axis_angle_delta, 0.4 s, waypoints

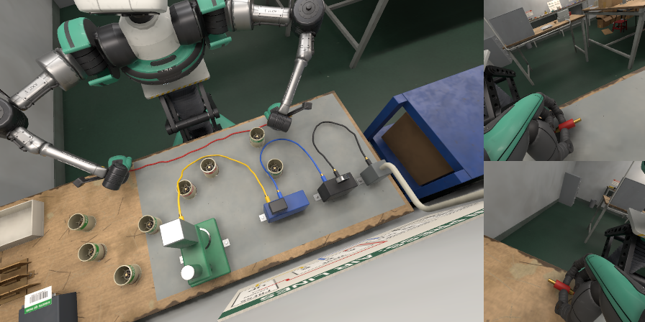R 335 -326 803, -1 -32 -95, -100 2 1, 0, tips 18 35 106, 18 57 108, 7 44 63, -9 41 57, -22 41 52. L 352 363 803, 1 33 -95, 100 -2 1, 0, tips 18 -36 105, 19 -57 107, 7 -44 64, -10 -41 57, -22 -41 52. Base. Camera 804 84 1609, -39 6 -92, 34 94 -8

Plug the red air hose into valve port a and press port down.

right position: 0.7 0.6 5.9; rotation: -0.05 -0.53 0.85 6.3; thumb: 0.3 2.4 -1.7; index: 0.6 -2.4 -1.9; middle: 0.0 0.1 -0.1; ring: -0.1 0.3 -0.2; little: 0.0 0.1 -0.2
left position: 0.5 -0.6 6.1; rotation: 0.11 -0.47 -0.88 5.5; thumb: 0.3 -2.4 -1.7; index: 0.5 2.3 -1.8; middle: 0.0 -0.1 -0.1; ring: -0.1 -0.3 -0.2; little: 0.0 0.0 0.0
